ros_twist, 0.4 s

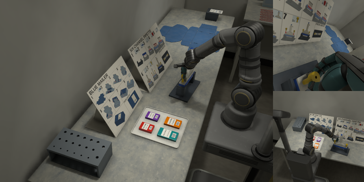R 379 -218 153, 0 0 -100, 32 -95 0, 17, tips 12 23 104, 20 54 105, 5 53 105. Base. Camera 172 975 991, 30 -72 -63, -92 -39 2

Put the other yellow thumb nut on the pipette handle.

twist: {linear: {x: -0.001, y: -0.001, z: 0.000}, angular: {x: 0.00, y: -0.01, z: -1.71}}
gripper: {position: 0.001}
thumb: {thumb_x: 0.005, thumb_y: 0.031, thumb_z: -0.013}
index: {index_x: -0.002, index_y: -0.014, index_z: -0.006}
middle: {middle_x: -0.002, middle_y: -0.012, middle_z: -0.005}
cmd_vel: {linear: {x: 0.000, y: 0.000}, angular: {z: 0.000}}
